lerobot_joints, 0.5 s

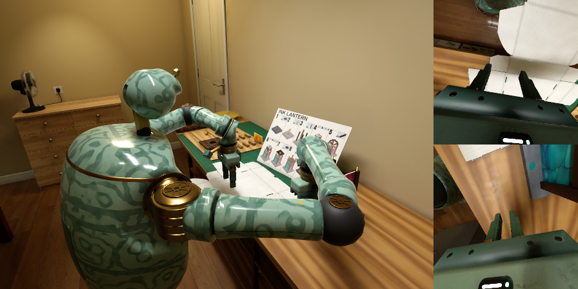R joints 100 45 -87 101 127 -114 15, 513 -219 120, 0 -1 -100, 98 -20 0, 18. L joints 104 26 -87 118 131 -113 -61, 399 64 139, 1 1 -100, 18 98 1, 60. Torso joints 258. Base. Camera -61 -703 660, 44 81 -39, 87 -50 -6
{"right_j1.pos": 100.2, "right_j2.pos": 44.9, "right_j3.pos": -86.5, "right_j4.pos": 101.4, "right_j5.pos": 127.5, "right_j6.pos": -114.1, "right_j7.pos": 15.5, "right_grip.pos": 16, "left_j1.pos": 104.1, "left_j2.pos": 26.0, "left_j3.pos": -87.1, "left_j4.pos": 118.4, "left_j5.pos": 131.3, "left_j6.pos": -113.4, "left_j7.pos": -60.8, "left_grip.pos": 55, "t1.pos": 258.3, "forward.pos": 0.0, "left.pos": 0.0, "turn_left.pos": 0.0}

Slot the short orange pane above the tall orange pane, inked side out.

{"right_j1.pos": 100.3, "right_j2.pos": 44.8, "right_j3.pos": -86.6, "right_j4.pos": 101.4, "right_j5.pos": 127.5, "right_j6.pos": -114.2, "right_j7.pos": 15.6, "right_grip.pos": 16, "left_j1.pos": 104.0, "left_j2.pos": 26.2, "left_j3.pos": -87.1, "left_j4.pos": 118.6, "left_j5.pos": 131.2, "left_j6.pos": -113.3, "left_j7.pos": -60.9, "left_grip.pos": 55, "t1.pos": 258.3, "forward.pos": -0.4, "left.pos": 98.0, "turn_left.pos": 0.7}
